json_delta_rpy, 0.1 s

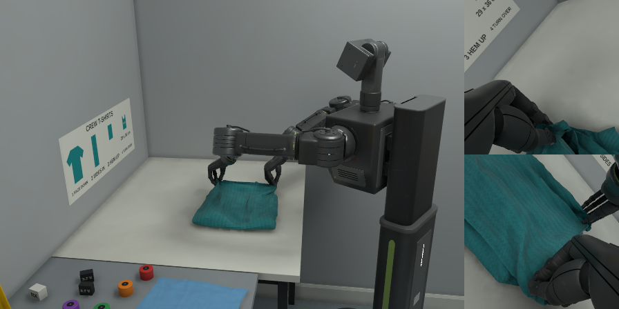R 428 7 52, -7 -7 -99, 67 74 -10, 0, tips 12 37 104, 18 39 105, 5 43 106, -10 38 102, -23 40 92. L 616 138 52, 4 1 -100, -94 -33 -4, 0, tips 13 -33 105, 18 -45 106, 3 -43 106, -10 -38 102, -23 -40 92. Base. Camera -593 1302 775, 65 -68 -34, -73 -69 -3

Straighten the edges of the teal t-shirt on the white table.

{"right": {"position": {"x": 0.1, "y": 0.1, "z": -2.1}, "rotation": {"roll": 0.3, "pitch": -0.5, "yaw": 0.0}}, "left": {"position": {"x": 0.3, "y": -0.2, "z": -2.1}, "rotation": {"roll": -0.3, "pitch": 0.5, "yaw": 0.0}}}
